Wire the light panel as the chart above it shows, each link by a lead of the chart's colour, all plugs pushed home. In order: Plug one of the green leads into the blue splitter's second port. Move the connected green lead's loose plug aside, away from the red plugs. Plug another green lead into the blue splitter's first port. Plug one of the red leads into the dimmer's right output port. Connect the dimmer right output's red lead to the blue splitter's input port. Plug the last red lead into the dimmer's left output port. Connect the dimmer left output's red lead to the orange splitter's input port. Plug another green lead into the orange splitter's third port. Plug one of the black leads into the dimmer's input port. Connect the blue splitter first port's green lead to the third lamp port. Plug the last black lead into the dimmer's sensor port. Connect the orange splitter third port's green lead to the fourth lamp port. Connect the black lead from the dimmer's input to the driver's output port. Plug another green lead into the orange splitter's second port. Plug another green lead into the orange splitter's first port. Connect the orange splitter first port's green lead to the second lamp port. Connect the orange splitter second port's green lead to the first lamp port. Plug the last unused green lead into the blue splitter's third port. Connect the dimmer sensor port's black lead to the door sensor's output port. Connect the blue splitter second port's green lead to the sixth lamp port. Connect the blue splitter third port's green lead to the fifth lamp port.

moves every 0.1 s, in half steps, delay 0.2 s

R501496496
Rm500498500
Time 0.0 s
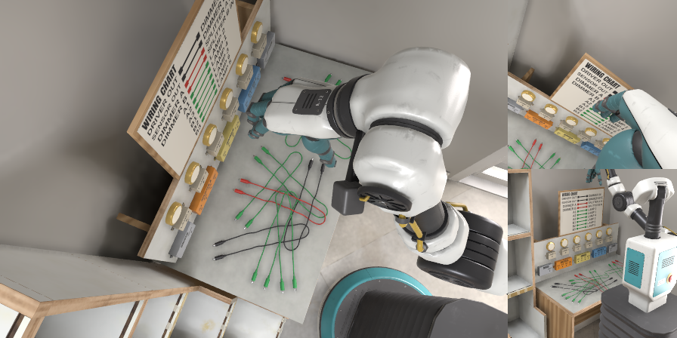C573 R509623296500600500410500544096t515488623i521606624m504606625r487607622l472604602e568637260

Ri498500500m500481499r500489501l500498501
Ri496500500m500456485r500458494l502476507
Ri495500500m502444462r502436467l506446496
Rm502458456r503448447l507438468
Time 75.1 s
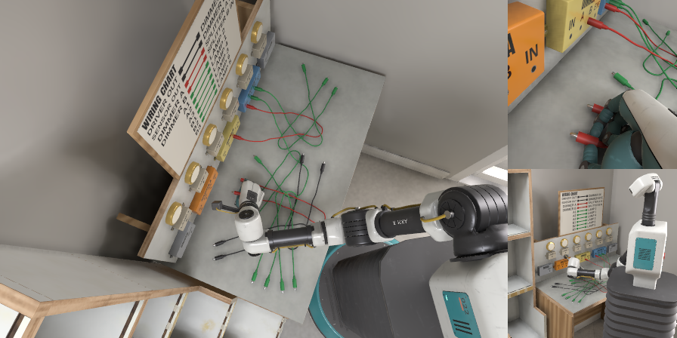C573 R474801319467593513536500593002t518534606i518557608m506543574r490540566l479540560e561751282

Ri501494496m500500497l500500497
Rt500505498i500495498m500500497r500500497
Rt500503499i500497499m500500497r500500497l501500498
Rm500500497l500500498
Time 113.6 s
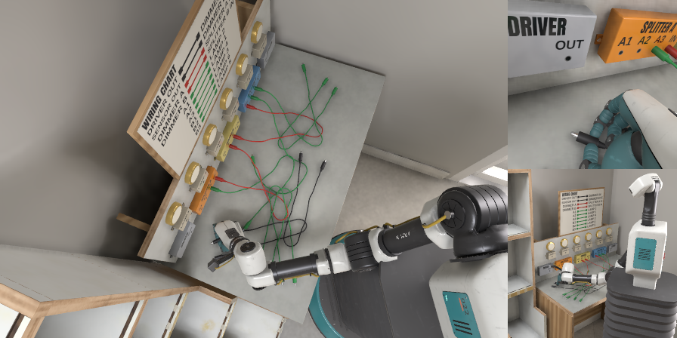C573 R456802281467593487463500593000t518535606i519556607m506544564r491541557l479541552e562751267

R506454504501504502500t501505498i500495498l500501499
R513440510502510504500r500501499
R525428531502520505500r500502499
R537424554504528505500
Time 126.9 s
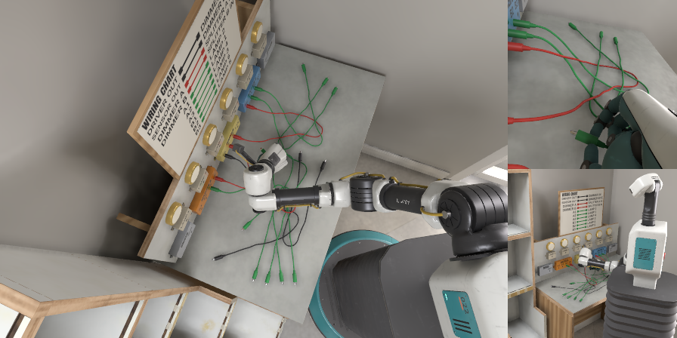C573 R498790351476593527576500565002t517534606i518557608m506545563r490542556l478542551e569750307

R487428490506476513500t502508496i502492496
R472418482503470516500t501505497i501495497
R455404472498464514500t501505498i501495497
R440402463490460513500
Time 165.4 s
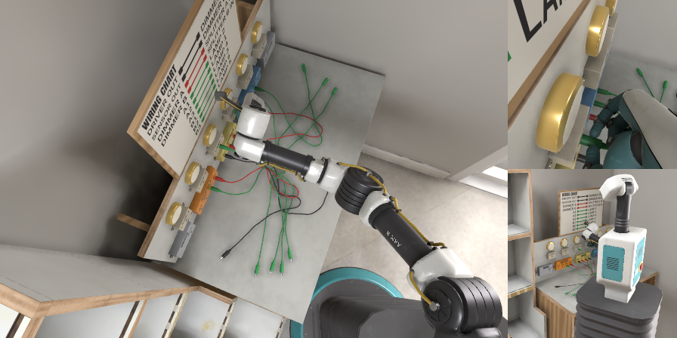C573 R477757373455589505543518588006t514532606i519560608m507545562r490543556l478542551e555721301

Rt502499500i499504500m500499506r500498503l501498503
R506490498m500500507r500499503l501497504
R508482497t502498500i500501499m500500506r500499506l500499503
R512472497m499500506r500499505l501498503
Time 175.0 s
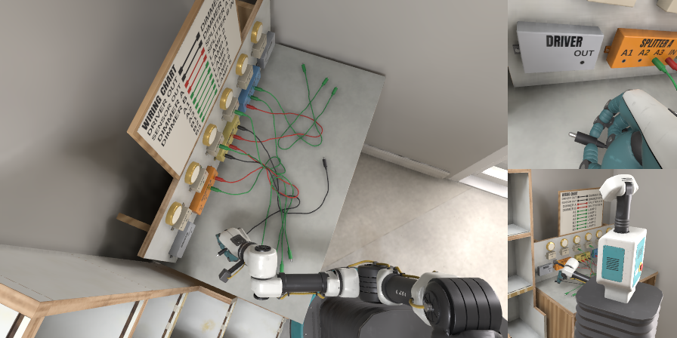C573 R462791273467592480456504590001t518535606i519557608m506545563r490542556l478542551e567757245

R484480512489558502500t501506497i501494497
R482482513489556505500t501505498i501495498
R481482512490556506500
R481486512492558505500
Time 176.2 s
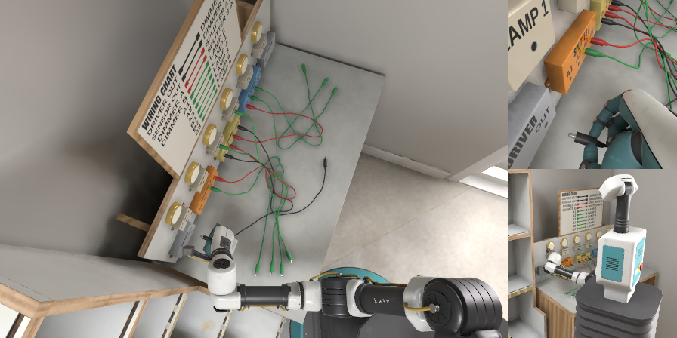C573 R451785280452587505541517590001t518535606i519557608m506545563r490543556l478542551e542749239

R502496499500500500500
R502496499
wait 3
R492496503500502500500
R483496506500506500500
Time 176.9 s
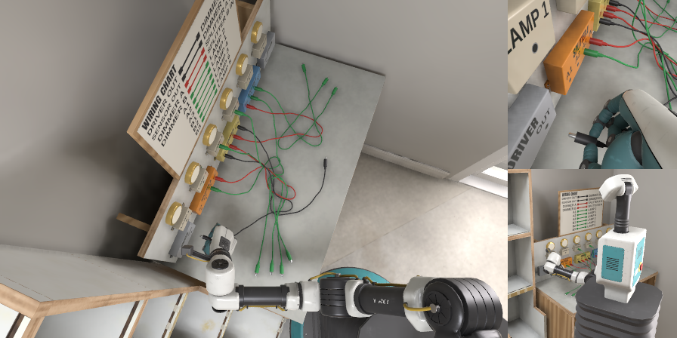C573 R451785280452587505541517590001t518535606i519557608m506545563r490543556l478542551e542749239

R475496509500508500500
R475496506
R480496506500504500500
R484496505
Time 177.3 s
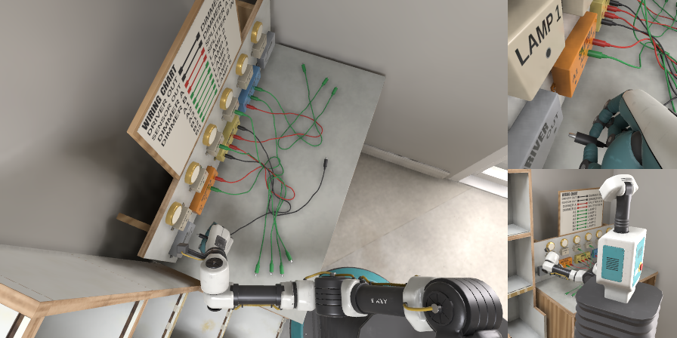C573 R447785282452588507544517588001t518535606i519557608m506545563r490543556l478542551e537746239

R488496503
R489496502
R491490501
R494484502
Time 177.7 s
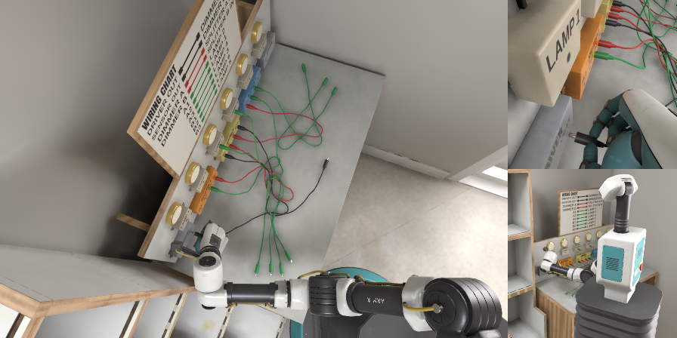C573 R444785283452588507545517588001t518535606i519557608m506545563r490543556l478542551e534743240

Ri500494496
Rt502506498i501493496
Rt502508497
Rt502509496i502492495
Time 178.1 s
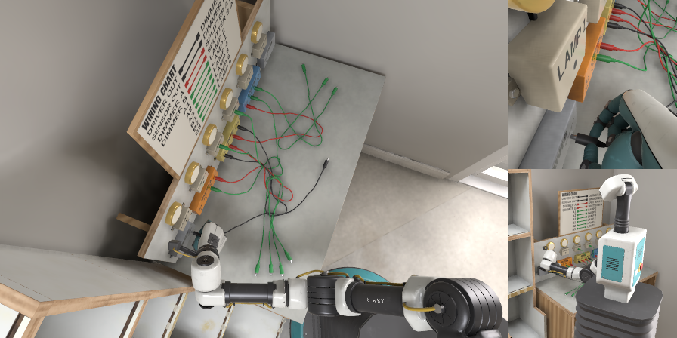C573 R444784283452588507545517588001t518535606i519556608m506545563r490543556l478542551e533743240

Rt502510496i502491495
R496496498t503516492i503485491r500500501
R493494500t504521488i504481486
R488494500500498500500t504521487i504480485
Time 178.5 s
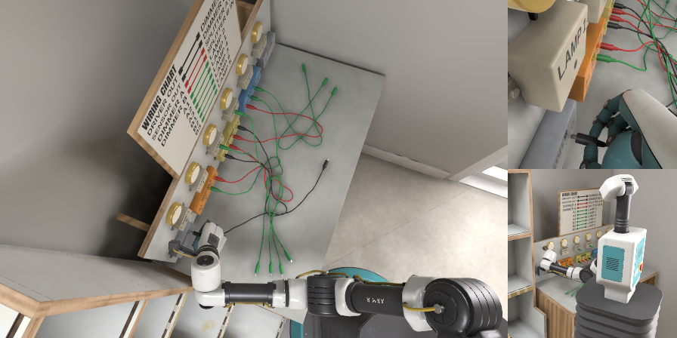C573 R444784283452588507545517588000t518535606i519557608m506545563r490543556l478542551e533743240

R485494502t504521487r500500499
R483494503
R482494505
R482492505
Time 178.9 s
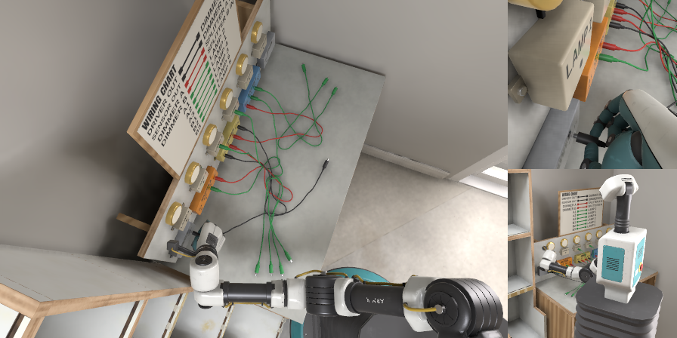C573 R443784283453588507545517588000t517536606i518557608m506545563r490543556l478542551e532742240

hold
R488494503
hold
hold
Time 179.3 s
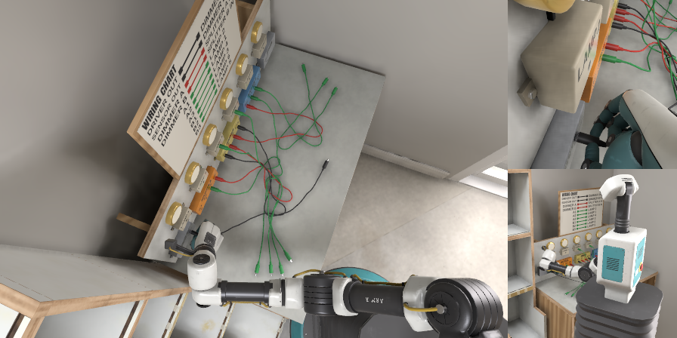C573 R442784284453588507545517588000t517536606i518557608m506545563r490543556l478542551e531741240

R494492499t504516491i504484489
R499492498t501506497i501494497
Rt500499500i500501500
Rt500497500i500503500
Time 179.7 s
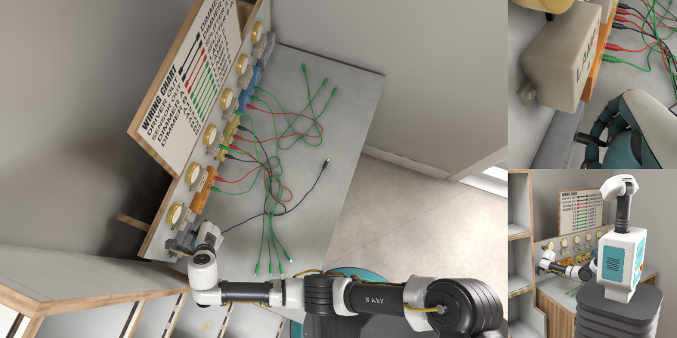C573 R442784284452588507545517588000t517536606i518557608m506545563r490543556l478542551e531741240

Rt500495500i499504500
hold
Rt500499500
Rt500498500i499504500m500499502r500499502l500499501
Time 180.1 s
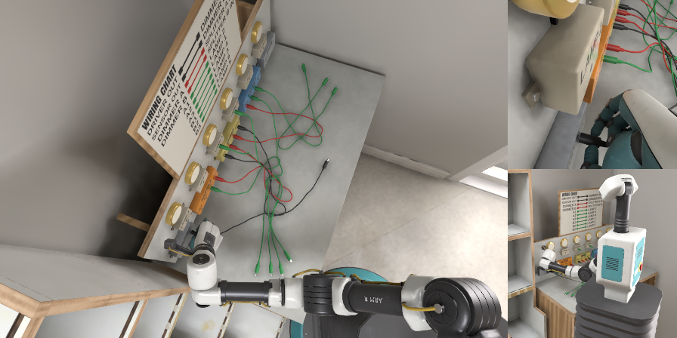C573 R441784284452588507544517588007t516531606i518561608m506545563r490543556l478542551e531741240

R506490498i500503500m500499506r500499504l501498503
R508482497t501498501m500498507l501498506
R512472497m500499507r500499506l501498504
R518468495500498500500m500500505l500500502
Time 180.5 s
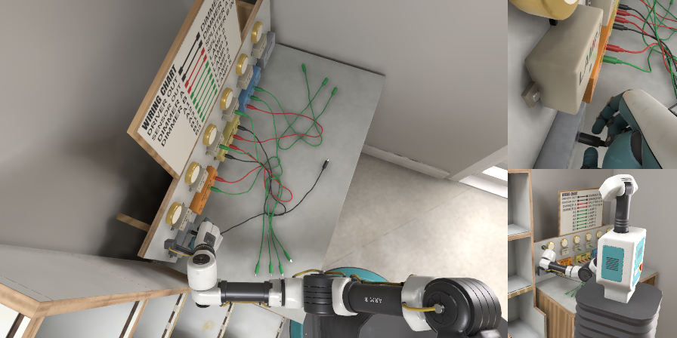C573 R441782284452588507544517588009t516530606i518564608m506543568r490542559l479540554e532741240

R532468491498490501500m500501504r500499505l500500502
R549472488498476501500t500499500r500499503l500500502
R571480486498460501500r500500502l501499502
R589486484501444502500r500500501l500500502
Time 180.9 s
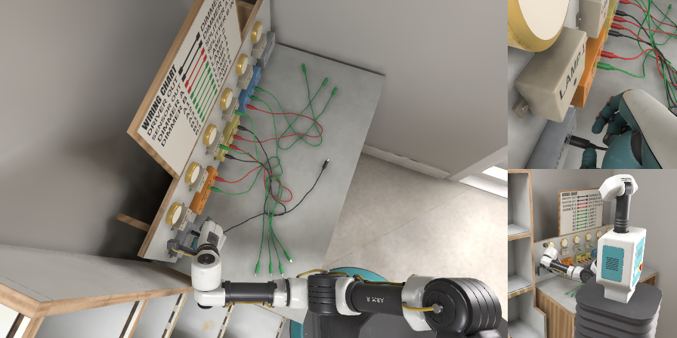C573 R447777282452587503539518590010t517530607i518565608m506543574r490540565l478539558e537746241

R599492485504436500500
R604496484507430500500
R600498486512428500500
R596504487513428499500
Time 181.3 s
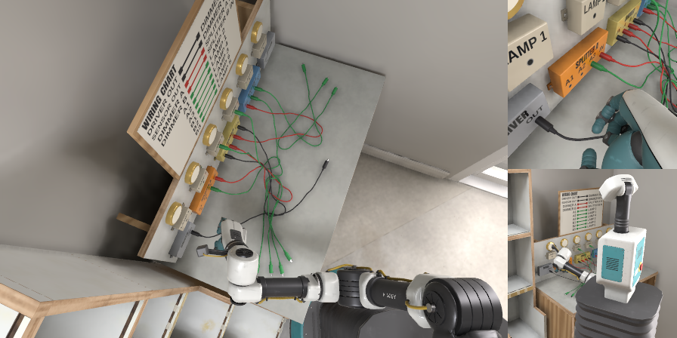C573 R464776279454588487502516599010t517529607i518565608m506544574r490540566l478539559e561756246

R590508485517428497500
R587510485517430497500
R584514483518430495500
R581520482517430494500
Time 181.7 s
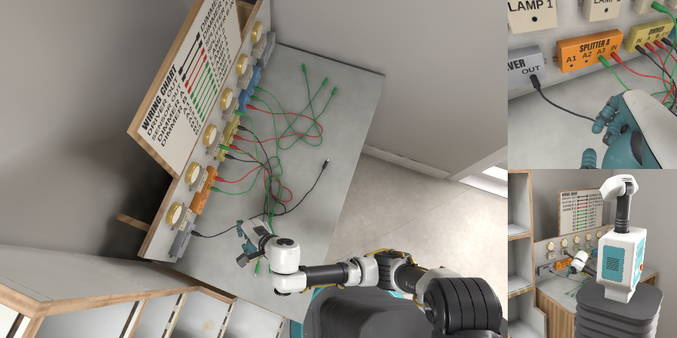C573 R481778277464590476458507590010t517529607i518565608m506544574r490540566l478539559e586757258

R574528482516430495500
R569536482513430494500
R558542482510436496500
R545546481503446498500
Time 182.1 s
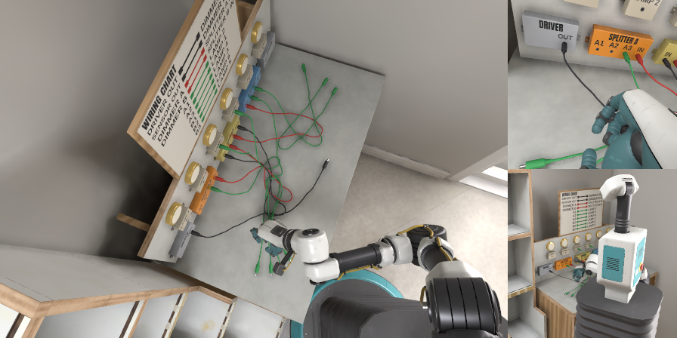C573 R496783273479594473422501563010t517529607i518565608m506544574r490540566l478539559e606747274

R528544485497462502500
R516540488493474504500
R506526494493486504500
hold
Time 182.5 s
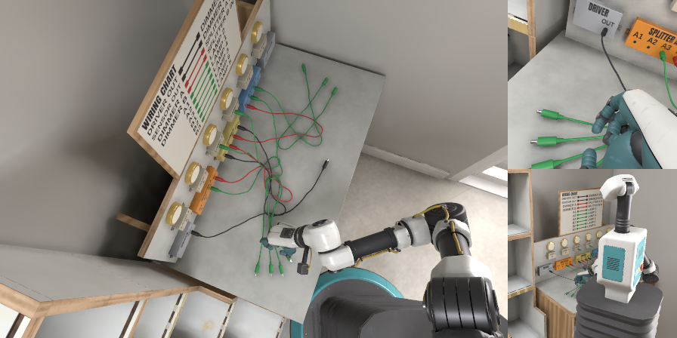C573 R504792270487594469408500539010t517529607i518565608m506544574r490540566l478539559e613740282

hold
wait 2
R498498497
R497498495
hold
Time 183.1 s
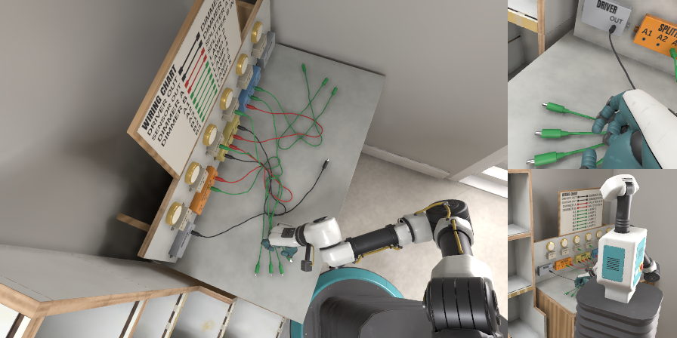C573 R504793270487593467407500536010t517529607i518565608m506544574r490540566l478539559e613739283

R496498498
hold
hold
hold
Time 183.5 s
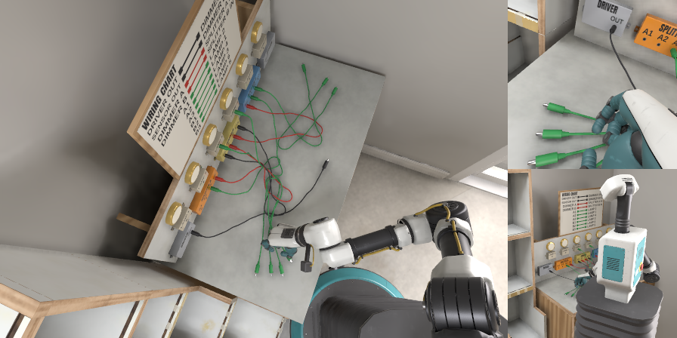C573 R503793270487593467407500537010t517529607i518565608m506544574r490540566l478539559e613739282

R496500493502486499500
R493502488503472501500
R489502483503462501500
R489504483503462501500
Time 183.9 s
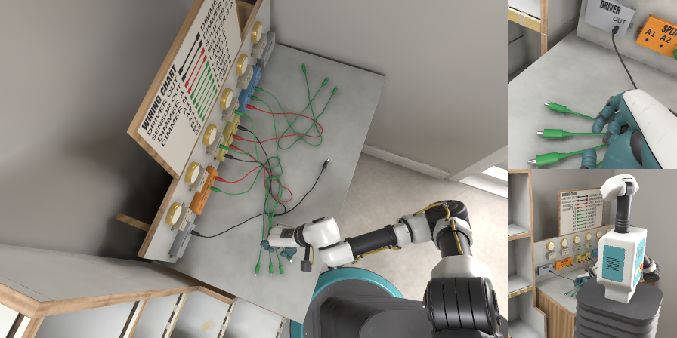C573 R503794269489594466404500529010t517529607i518565608m506544574r490540566l478539559e612739284

R489504483503462501500
R492504484503462501500
R489502483503460501500
R489502483503460501500
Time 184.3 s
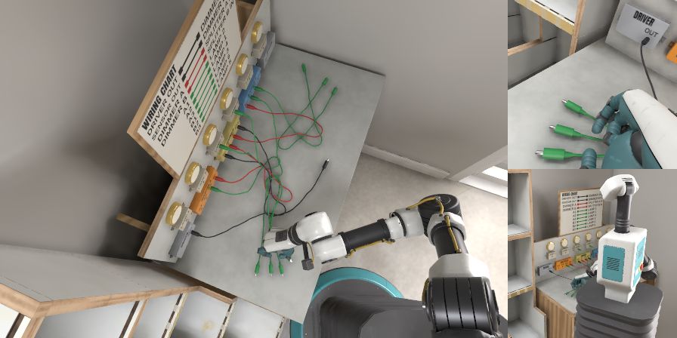C573 R502795266497594466400499505010t517529607i518565608m506544574r490540566l478539559e607738287

R489502483502462499500
R492502484503462498500
R492502484504462500500
R492504484503460501500
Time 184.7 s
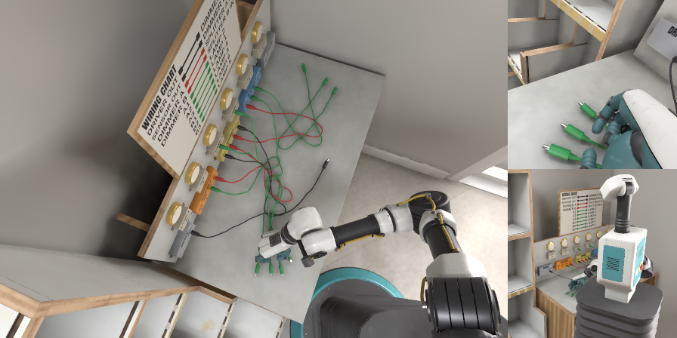C573 R500796263507595469403500477010t517529607i518565608m506544574r490540566l478539559e600739289

R491502482503460501500
R489502483503460501500
R490502480503462501500
R491504482503464501500
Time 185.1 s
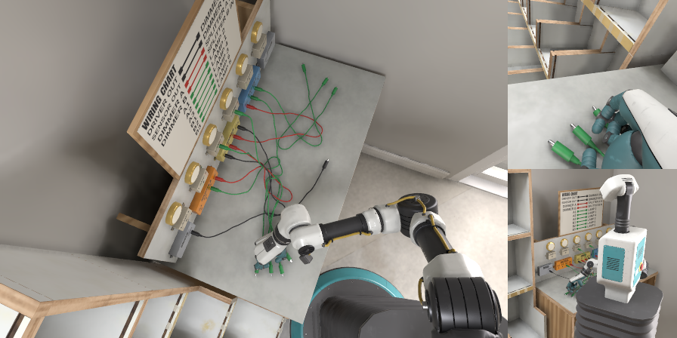C573 R499797261513595473410500456010t517529607i518565608m506544574r490540566l478539559e593742287

R494510487502476499500
R498518494
R501520497
R502516499500500500500
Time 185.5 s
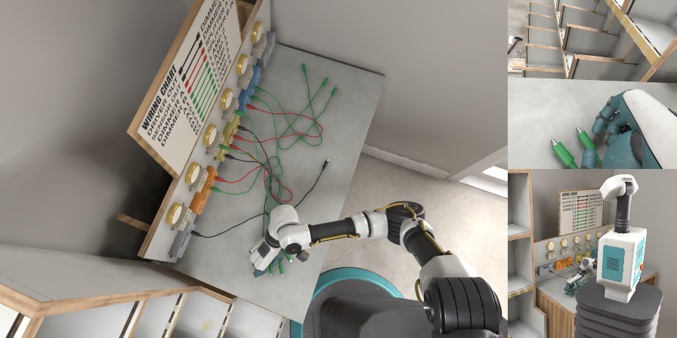C573 R498799259517596476419500441010t517529607i518565608m506544574r490540566l478539559e587745283

R499508498
R499506498
R499502498
hold
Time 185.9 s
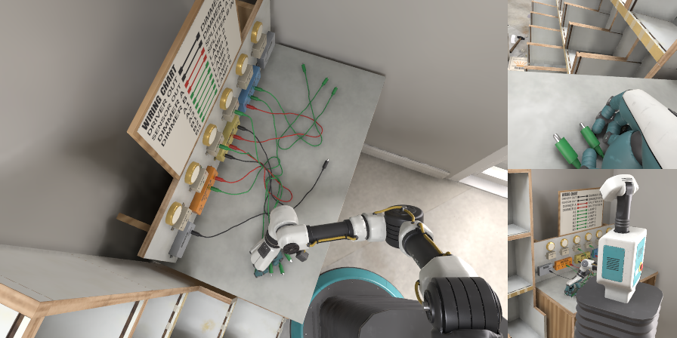C573 R498801259517596476419500441010t517529606i518565608m506544574r490540566l478539559e587746282

Rt500505500i500495500
hold
Ri500495500
Ri501494500
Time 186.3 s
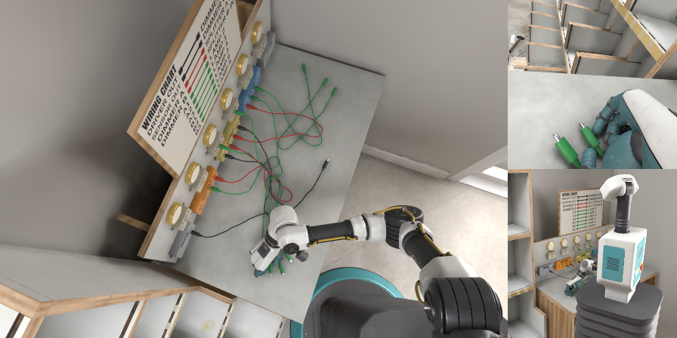C573 R498802259517596476419500441006t518531606i518561608m506544574r490540566l478539559e587746282

Rt500500499i501497498
Rt500504498i501494497m500500498r500500498l501500498
Rt501509496i502491495m500500497r500500497
Rt501509496m500500497l501501497
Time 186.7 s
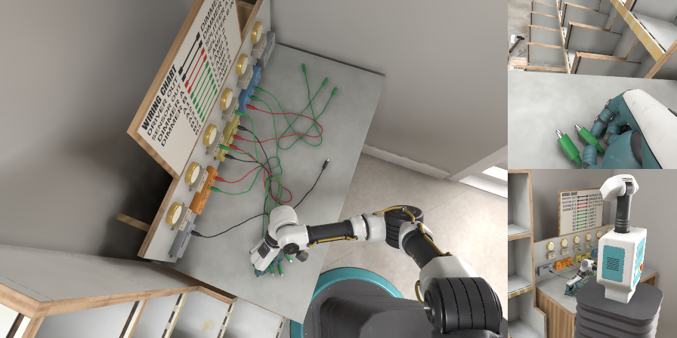C573 R498802259517596476419500441003t518532606i519558607m506544573r490540566l478539559e587746282

Rt501509496i501492496m500500497r500500497
Ri501492496m500500497r500500497l501500498
Rm500500497r500500497l500500498
Rt501508497m500500497r500500497l500500498
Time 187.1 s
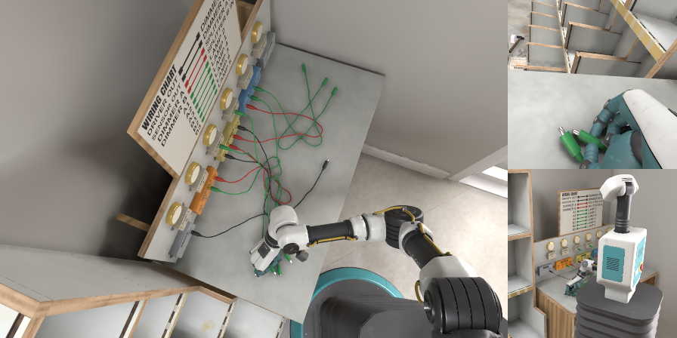C573 R498802259517596476419500441000t518535605i519556607m506544569r490540562l479540556e587746282

Ri501491496m500500497l500500498
Rm500500497r500501497l500501498
hold
Rt501509496m500501498l500501498
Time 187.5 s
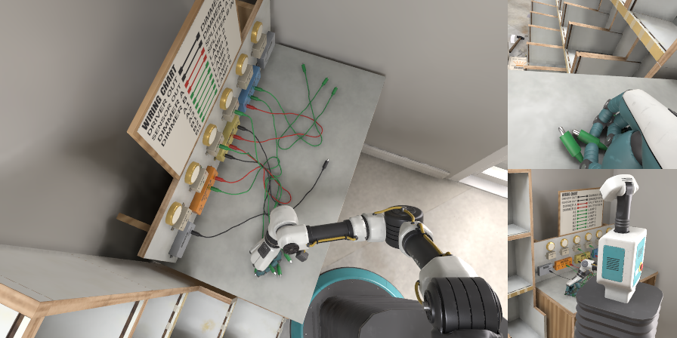C573 R498802259517596476419500441000t518535605i519556607m506544566r490540559l479540553e587746282

R499498498t501510496i502490495m500501498r499501498
R499492498i502489494
R499484498r500501499l500501499
R501476497i502490495r500502499
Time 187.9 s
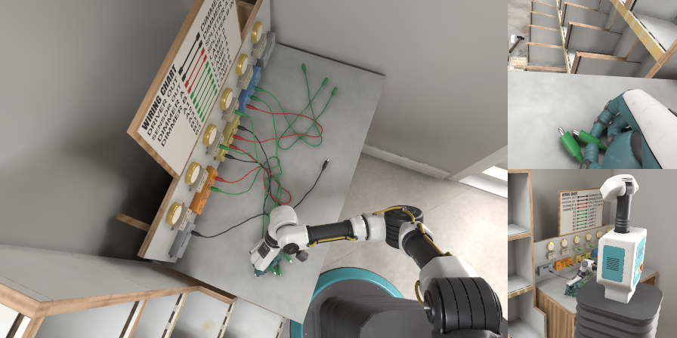C573 R498801259517596476419500441000t517535606i519556608m506545563r490542556l478541551e587746282

R500468500502504499500t501507498i501493497
R497462502506512494500t501505498i501495497
R490460506510524489500
R484462512514536484500
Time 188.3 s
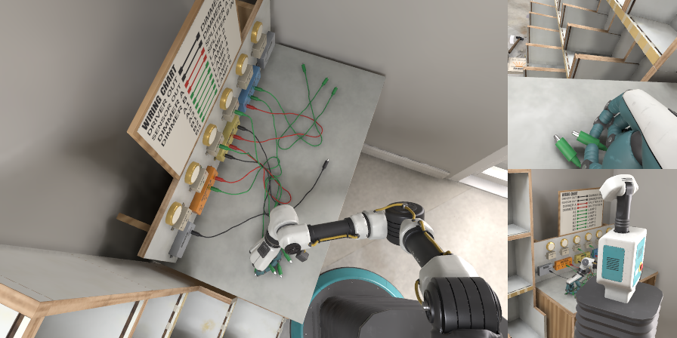C573 R498797259518596477418502443001t517535606i518556608m506545563r490543556l478542551e588745284

R477466519514548484500i501494497
R472470527513556487500i501493497
R470474531511560491500t501507497i501492496
R469478534510560494500t502509496i502491495
